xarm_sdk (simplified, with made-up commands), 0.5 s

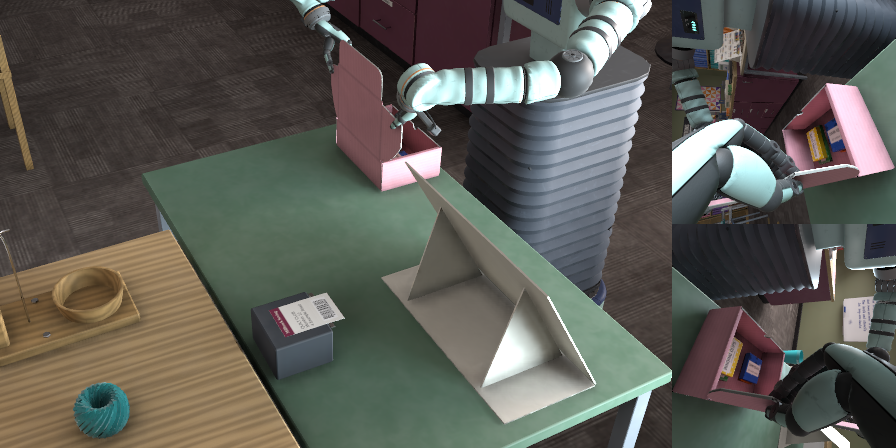R 551 -140 992, 34 46 -82, -80 60 0, 0, tips 12 32 104, 17 41 104, 3 48 105. L 552 151 992, 33 -46 -82, 81 59 0, 0, tips 12 -32 104, 18 -41 104, 4 -48 105. Base. Camera 1384 1523 1901, -36 -72 -59, -89 45 0
right.set_servo_cartesian([551.2, -140.1, 992.2, 179.8, 34.9, -126.8])
right.set_gripper_position(0)
right.move_thumb(11.7, 32.0, 103.5)
right.move_index(17.3, 40.7, 103.6)
right.move_middle(3.3, 48.0, 104.6)
left.set_servo_cartesian([552.0, 150.8, 992.4, -179.9, 34.7, 126.0])
left.set_gripper_position(0)
left.move_thumb(12.2, -32.2, 103.5)
left.move_index(18.0, -41.0, 104.1)
left.move_middle(4.2, -47.6, 105.2)
base.move(0.0, 0.0, 0.0)

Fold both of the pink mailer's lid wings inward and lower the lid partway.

right.set_servo_cartesian([531.6, -131.5, 992.4, 179.8, 34.9, -147.3])
right.move_thumb(16.2, 55.3, 92.4)
right.move_index(16.1, 27.8, 96.8)
right.move_middle(3.8, 38.9, 99.8)
left.set_servo_cartesian([533.4, 142.3, 991.8, -180.2, 34.9, 145.9])
left.move_thumb(16.4, -55.8, 92.4)
left.move_index(16.0, -27.7, 97.2)
left.move_middle(4.4, -37.5, 100.6)
